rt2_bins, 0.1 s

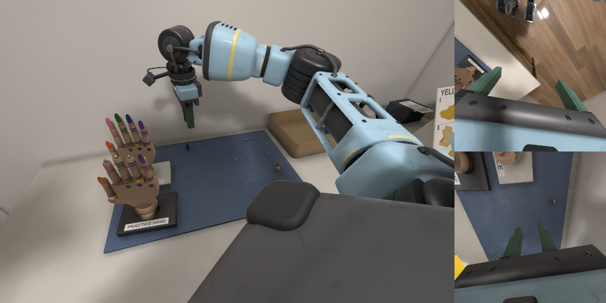R 574 -390 192, 2 -1 -100, 88 -48 2, 32. L 322 174 366, 0 0 -100, 0 100 0, 110. Base. Head -52 40. Camera 177 -67 487, 47 -61 -64, -79 -61 0

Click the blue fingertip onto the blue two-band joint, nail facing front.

0 139 122 116 128 128 132 181 128 128 128 128 128 128 0 128 128 128 128 128
